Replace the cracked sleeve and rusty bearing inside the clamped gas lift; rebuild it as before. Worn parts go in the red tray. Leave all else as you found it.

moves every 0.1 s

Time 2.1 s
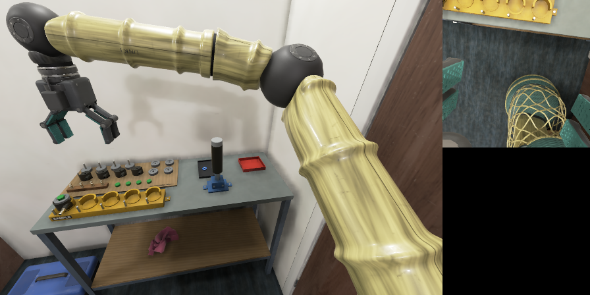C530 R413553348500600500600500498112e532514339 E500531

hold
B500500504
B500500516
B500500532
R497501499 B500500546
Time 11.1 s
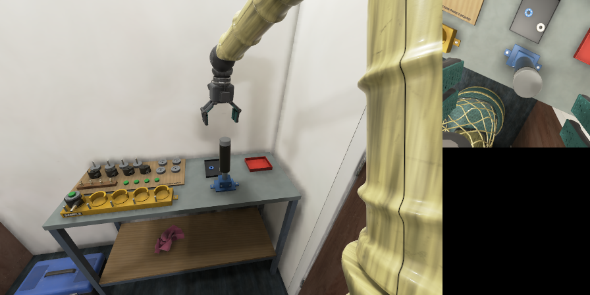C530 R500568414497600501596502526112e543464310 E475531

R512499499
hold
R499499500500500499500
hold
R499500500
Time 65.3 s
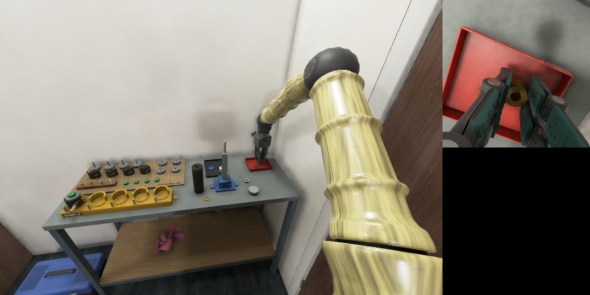C530 R557645460500600499597500526021e565515362 E475531

R499511499
R499504499
hold
hold
R500500500500500500515
hold
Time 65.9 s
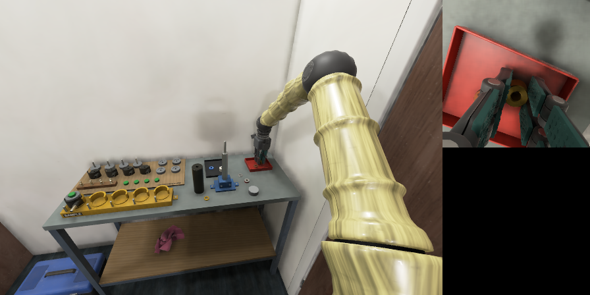C530 R557647460500600500597500526021e565517364 E475531

hold
R499499499
R499494499
R499487499
R496482498501500500508
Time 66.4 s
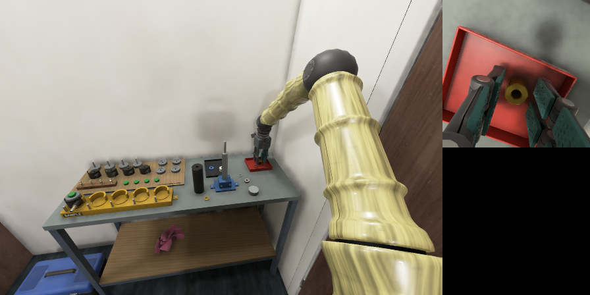C530 R556645460500600500597500526036e565516363 E475531

R490479496
R478483493
R463491489499499500500
R452498486
R448500485500499500500
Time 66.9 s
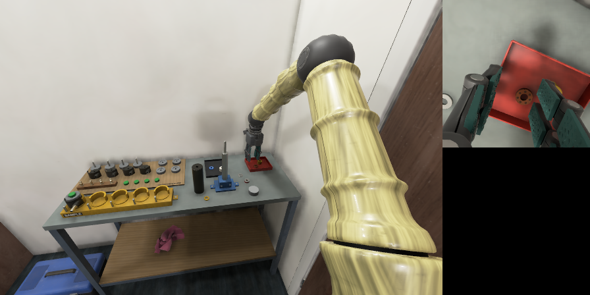C530 R541638456500600500596500527044e556509360 E475531

R448499484500498500500e472492495
R448498484500498500500e473493495
R448499484
R448499484500499500500
R453500485500498500500
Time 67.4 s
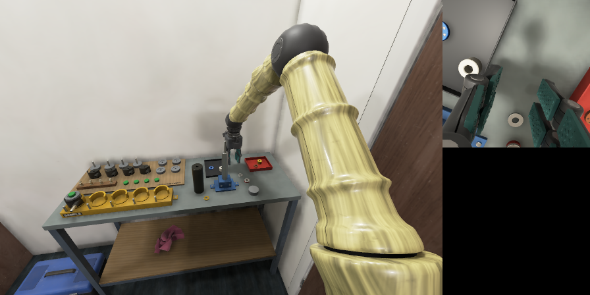C530 R513638447501600500596499529044e539504357 E475531

R460499488
R474499492
R488500496
hold
hold
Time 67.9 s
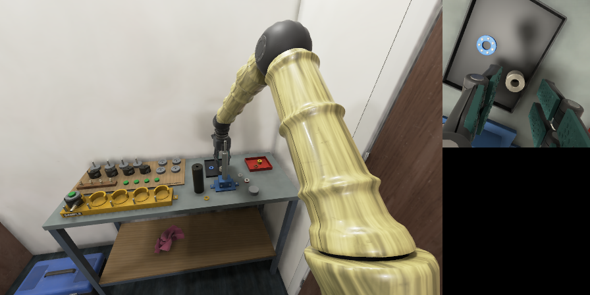C530 R501637444501600500595499531044e531503356 E475531

hold
R499509500500500500496
R499519500
R499521500
R499514500
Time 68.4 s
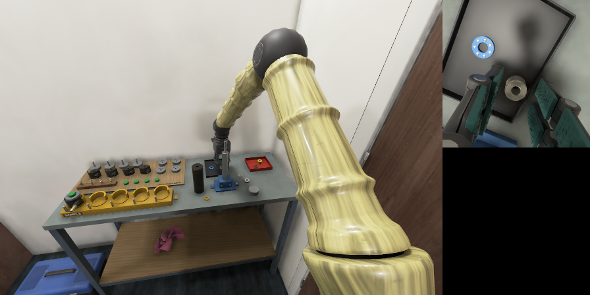C530 R501644444500600500595500531040e531507358 E475531

R500506499
hold
hold
R500500500500500500473
hold
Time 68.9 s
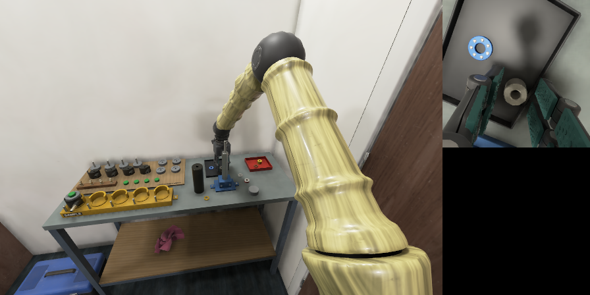C530 R501646444500600500595500531035e530508359 E475531

hold
hold
hold
hold
R499490500
R499481499
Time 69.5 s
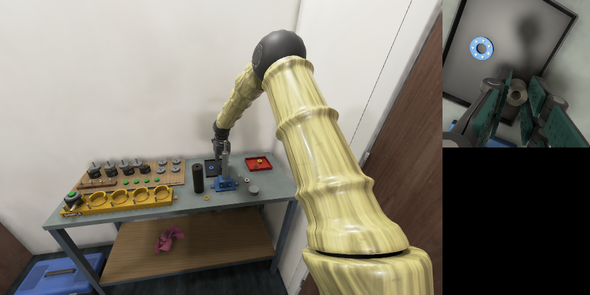C530 R500643444500600500595500531021e530507358 E475531

R500472498
R500466497
R500457495500501500500
R501451491
R501448490499501500500
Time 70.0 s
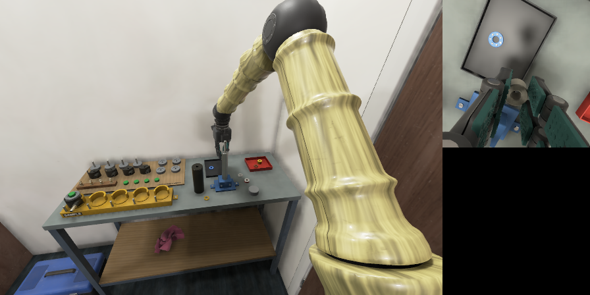C530 R501624442500600501595500530021e533495349 E475531

R500448490499501500500
R500449490e509475476
R501449487500501500500e510475475
R502451481500502500500e509474472
R502454476
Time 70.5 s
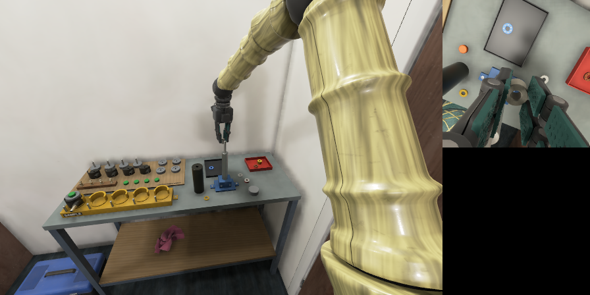C530 R501593433500600501596500527021e538481335 E475531

R502458470499501499500
R503462466499501499500
R503470467
R503479472
R501490485
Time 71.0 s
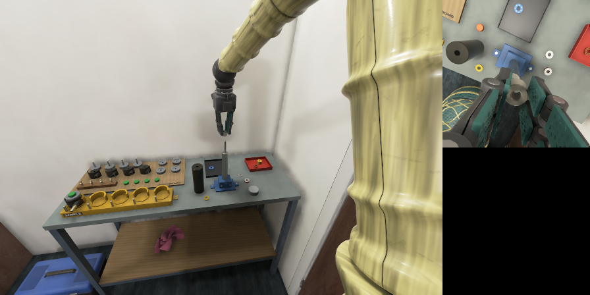C530 R503577417500600501596500526021e541468317 E475531

R500497496
hold
hold
R501506493
R503512488
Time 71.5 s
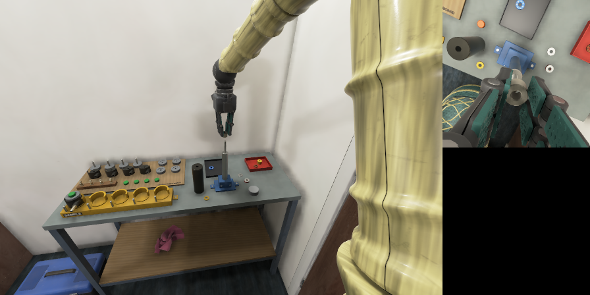C530 R503579415500600500596500526021e542467315 E475531

R502512491
R501509496500501500500
R500507499
R500506499
R500503499
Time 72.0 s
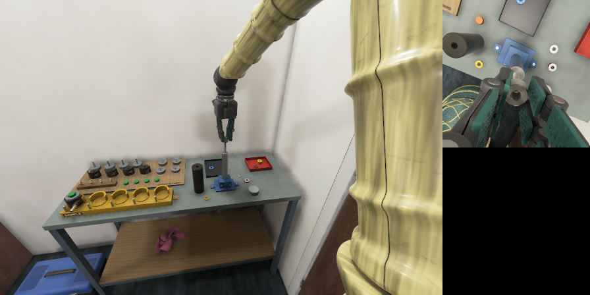C530 R504583413500600500597500525021e542467315 E475531

hold
hold
R499510500
R500521500
R500527500
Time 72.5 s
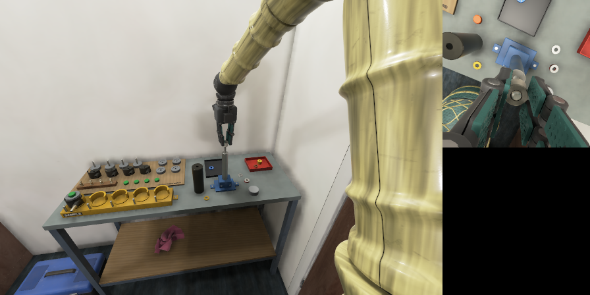C530 R504589413500600500597500525021e541468317 E475531

R500525500
R500518499
R499511499
R500505499
hold
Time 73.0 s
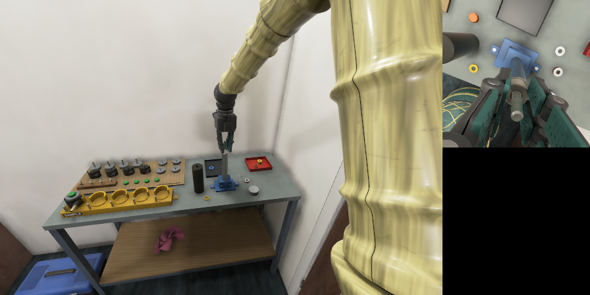C530 R504597413500600500597500525021e539470321 E475531

hold
R500500500500500500519
hold
hold
hold
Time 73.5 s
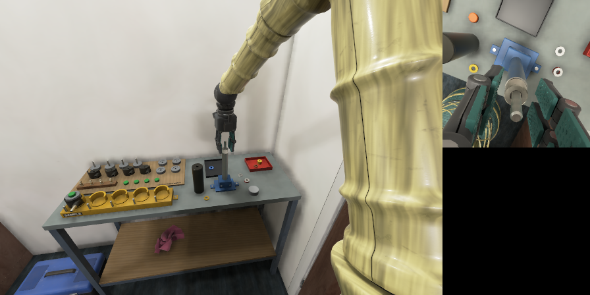C530 R504597413500600500597500525040e539470321 E475531

R499493500
R500482500
R500473499
R500469499
R502471500500500500504
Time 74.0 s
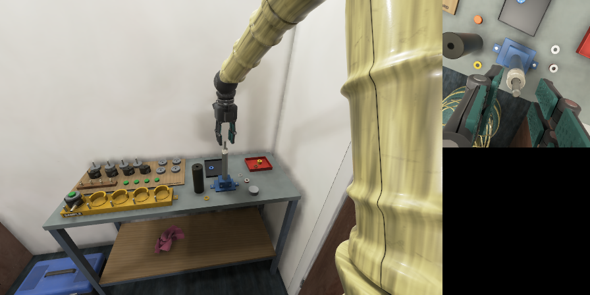C530 R504585414500600500597500525041e541468316 E475531

R508477502
R519489505
R532503509e523503506
R539516512
R539526512
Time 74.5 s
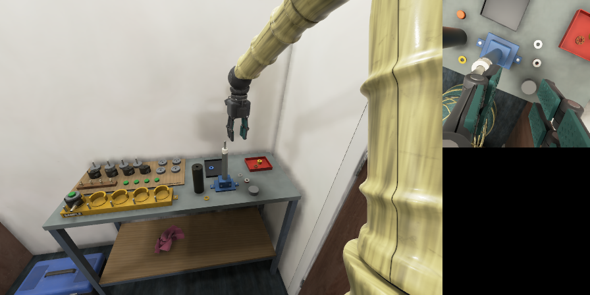C530 R518585418500600500597500525044e550468317 E475531

R532534509
R522542506
R516547504
R510549503
R506549502
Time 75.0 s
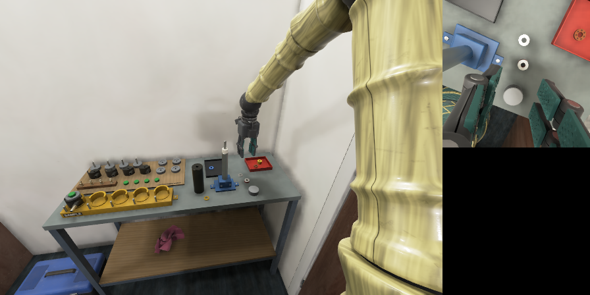C530 R529610420500600500597500525044e554476328 E475531

R505550501
R506550501
R507550501
R506545501
R504537501
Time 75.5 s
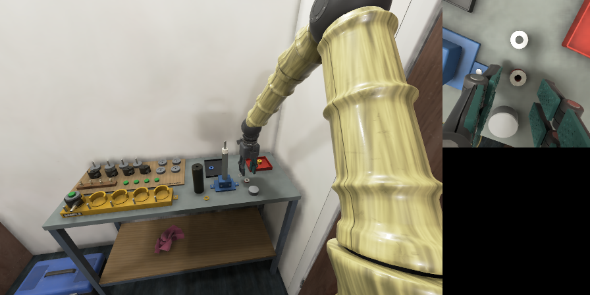C530 R532636421500600500597500525044e552487342 E475531

R503524501
R501510500
hold
hold
hold
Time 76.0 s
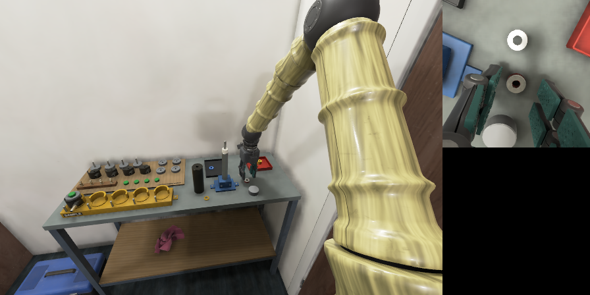C530 R533641421500600500597500525044e552491346 E475531

R500511499500500500496
R500522499
R500523500
R499516500
R499508499
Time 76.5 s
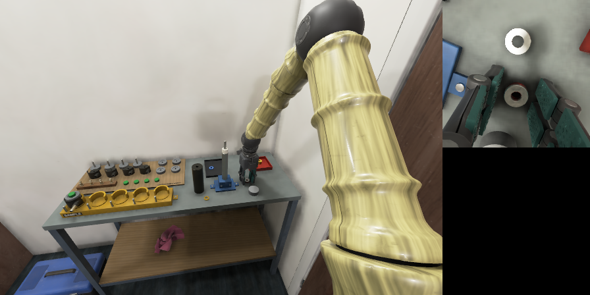C530 R533650421500600500597500525040e551496350 E475531

hold
hold
R500501500500500500490
R500501500500500500490
R500501500500500500490
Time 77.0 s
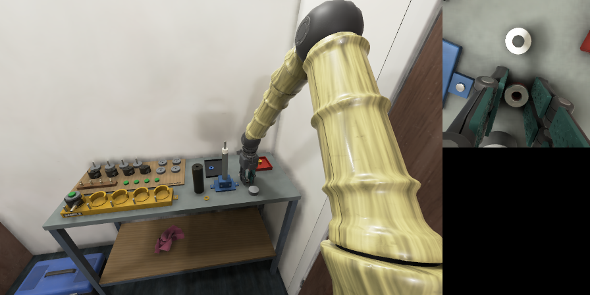C530 R533650421500600500597500525030e551496351 E475531

R500502500500500500490
R500501500501500500490
R500501500501500500491
hold
R500501500
hold
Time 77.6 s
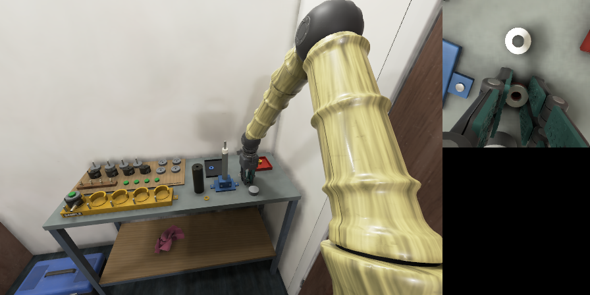C530 R533650421500600500597500525021e551496351 E475531

hold
R499489500e507494495
R498475500e509486487
R496460499e505479480
R494452498e503476476
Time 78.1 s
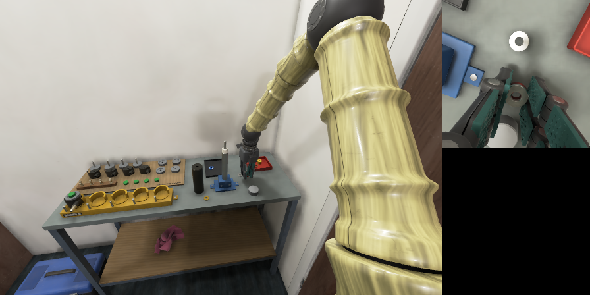C530 R532637421500600501597500525021e553491345 E475531

R492448498e502475474
R492448498e501476474
R492447499e502478474
R492446499e502479474
R491446498e501481475
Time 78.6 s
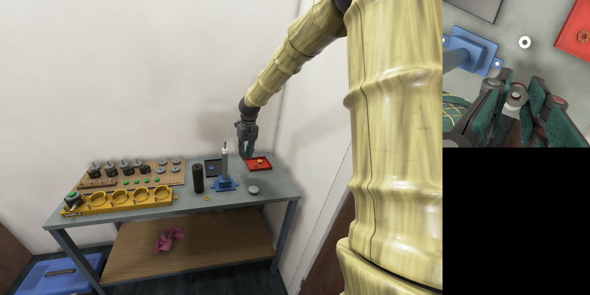C530 R527608420500600501597500525021e554477330 E475531

R490447498e500483476
R484450497e495485478
R476454496e490487481
R466462495e483490485
R458472493e478493489
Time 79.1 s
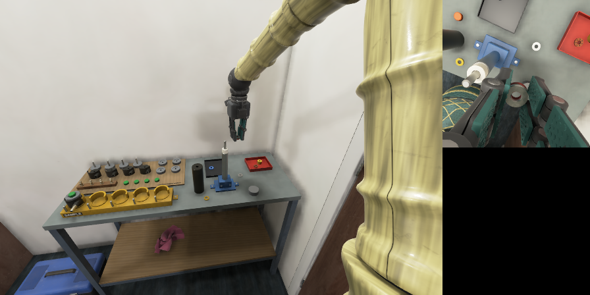C530 R514584419500600501597500525021e550469319 E475531

R459483494e477496494
R466491495e481498497
R481497497e490500500
R494499499e498500500
Re502500501
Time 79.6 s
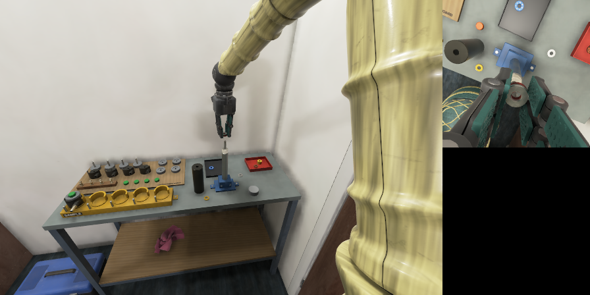C530 R502580417500600500597500525021e541468317 E475531

hold
hold
hold
R502506494
R503512489
